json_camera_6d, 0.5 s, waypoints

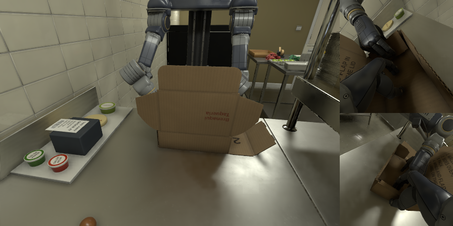R -12 45 688, 1 89 46, 99 7 -16, 31, tips 14 21 125, 24 67 125, 6 67 125, -10 44 60, -21 41 52. L 96 85 669, 0 89 46, 100 3 -6, 43, tips 15 -18 125, 23 -76 125, 6 -76 125, -10 -40 66, -21 -39 60. Base. Camera 404, 0 -89 -46
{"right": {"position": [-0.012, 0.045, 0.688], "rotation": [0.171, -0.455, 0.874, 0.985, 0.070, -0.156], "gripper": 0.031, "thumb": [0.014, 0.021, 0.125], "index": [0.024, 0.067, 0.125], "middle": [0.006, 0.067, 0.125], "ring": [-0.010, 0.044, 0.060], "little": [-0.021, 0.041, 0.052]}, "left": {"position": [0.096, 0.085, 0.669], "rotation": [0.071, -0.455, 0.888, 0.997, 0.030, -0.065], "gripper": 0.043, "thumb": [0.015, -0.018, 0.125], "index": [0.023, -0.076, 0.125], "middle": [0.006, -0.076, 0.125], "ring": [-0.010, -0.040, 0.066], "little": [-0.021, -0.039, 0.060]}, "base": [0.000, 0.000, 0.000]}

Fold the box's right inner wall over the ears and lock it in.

{"right": {"position": [-0.022, 0.042, 0.685], "rotation": [0.180, -0.458, 0.871, 0.984, 0.064, -0.169], "gripper": 0.009, "thumb": [0.016, 0.039, 0.122], "index": [0.023, 0.060, 0.124], "middle": [0.006, 0.062, 0.124], "ring": [-0.010, 0.042, 0.063], "little": [-0.021, 0.039, 0.057]}, "left": {"position": [0.099, 0.099, 0.678], "rotation": [0.070, -0.464, 0.883, 0.997, 0.024, -0.067], "gripper": 0.046, "thumb": [0.014, -0.016, 0.125], "index": [0.024, -0.077, 0.125], "middle": [0.006, -0.077, 0.126], "ring": [-0.010, -0.040, 0.066], "little": [-0.021, -0.039, 0.060]}, "base": [0.000, 0.000, 0.000]}
